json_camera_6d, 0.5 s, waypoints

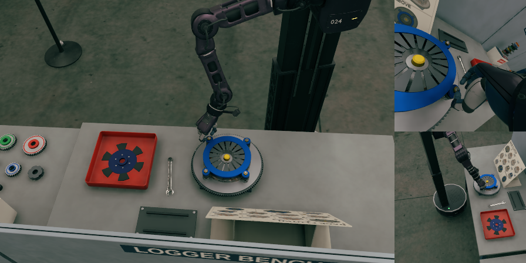R 45 24 1473, 7 58 81, -72 59 -35, 10, tips 14 23 91, 14 56 92, 5 36 62, -8 35 55, -18 32 49. Base. Camera 2170, -7 -58 -81
{"arm": {"position": [0.045, 0.024, 1.473], "rotation": [0.685, 0.563, -0.462, -0.724, 0.591, -0.354], "gripper": 0.010, "thumb": [0.014, 0.023, 0.091], "index": [0.014, 0.056, 0.092], "middle": [0.005, 0.036, 0.062], "ring": [-0.008, 0.035, 0.055], "little": [-0.018, 0.032, 0.049]}, "base": [0.000, 0.000, 0.000]}

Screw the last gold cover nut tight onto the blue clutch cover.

{"arm": {"position": [0.045, 0.014, 1.462], "rotation": [0.827, 0.420, -0.374, -0.557, 0.700, -0.447], "gripper": 0.011, "thumb": [0.014, 0.023, 0.091], "index": [0.015, 0.057, 0.092], "middle": [0.005, 0.037, 0.062], "ring": [-0.008, 0.034, 0.055], "little": [-0.018, 0.033, 0.050]}, "base": [0.000, 0.000, 0.000]}
